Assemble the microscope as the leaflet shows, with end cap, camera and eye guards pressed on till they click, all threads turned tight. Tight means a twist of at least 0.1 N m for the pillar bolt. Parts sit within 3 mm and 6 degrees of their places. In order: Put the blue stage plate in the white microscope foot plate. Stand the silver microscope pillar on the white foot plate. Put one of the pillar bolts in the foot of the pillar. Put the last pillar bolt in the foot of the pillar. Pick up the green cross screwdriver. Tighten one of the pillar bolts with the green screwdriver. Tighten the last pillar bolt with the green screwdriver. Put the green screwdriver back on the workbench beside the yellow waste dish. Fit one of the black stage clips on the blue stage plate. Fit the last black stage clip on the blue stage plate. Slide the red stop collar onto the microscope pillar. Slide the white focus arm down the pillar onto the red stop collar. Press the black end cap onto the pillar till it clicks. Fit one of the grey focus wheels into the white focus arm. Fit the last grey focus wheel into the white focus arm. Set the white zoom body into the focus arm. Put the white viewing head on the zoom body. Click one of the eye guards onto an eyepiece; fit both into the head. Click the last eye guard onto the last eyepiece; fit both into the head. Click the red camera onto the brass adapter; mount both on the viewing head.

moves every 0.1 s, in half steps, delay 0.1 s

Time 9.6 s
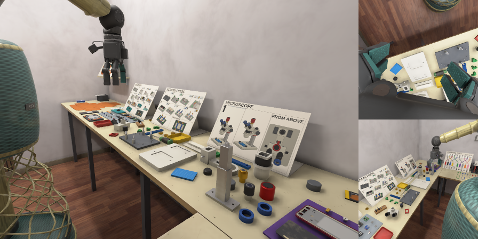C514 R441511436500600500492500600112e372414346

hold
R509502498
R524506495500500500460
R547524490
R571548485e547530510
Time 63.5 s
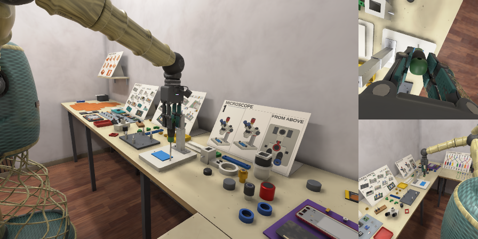C514 R494549437498600498425497434031e421453351

hold
hold
R501476502500492500500
R505452504503482500500
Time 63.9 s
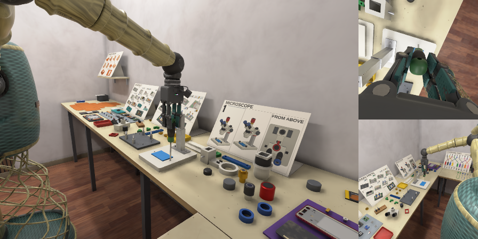C514 R494549437498600498425497434031e421453351

R515436514505462504500
R528434524508444501500e509506508
R539448533510434503500e520514520
R544468539510432503500e529518533
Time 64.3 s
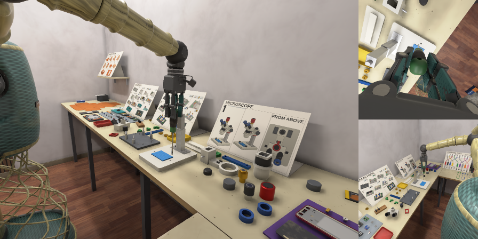C514 R498537439497600500445499416031e421453352

R548482544510432500500
R549490546512436499500
R545506544512440499500
R538526541510448497500
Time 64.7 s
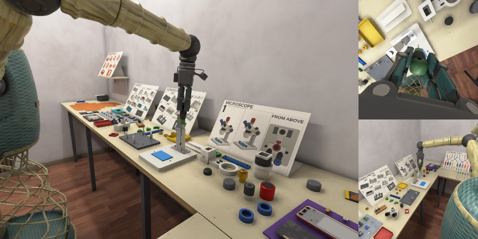C514 R508532448493600506492505400031e428457360

R523538528506466498500
R508536511503486498500
R500522503502496499500
hold
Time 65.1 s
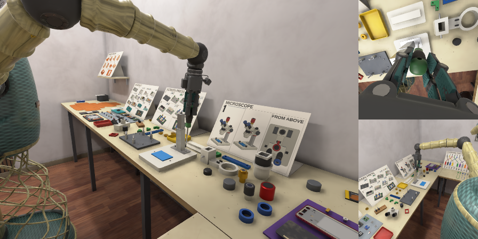C514 R514539454492599509519510402031e433461366

R498500501
hold
hold
R500504500e502508496
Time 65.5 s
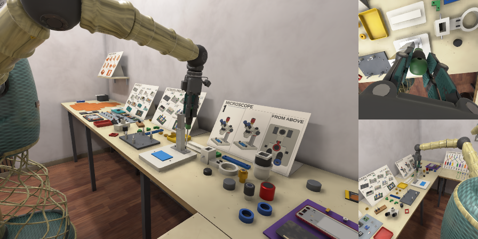C514 R514540454492599509519510402031e433462366

R503508500500498500500
R503510500
R501506502
R498506501
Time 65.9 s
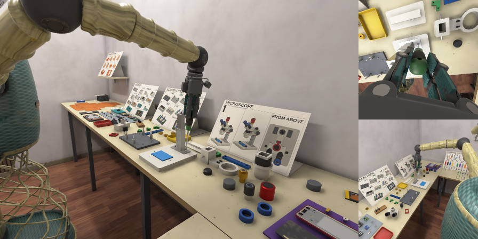C514 R515542454492599509520511403031e434464366

R498508501499508498500
R498510501495544504500
R500510503490584507500e496480515
R498510504489604508500e496476518
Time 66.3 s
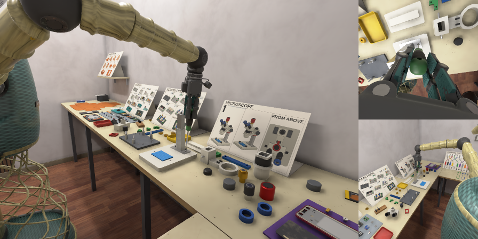C514 R514542453492599509507510401031e434462366

R498510501490608510500
R500510500492606509500
R500510500492606509500
R498510501490610510500e493470525
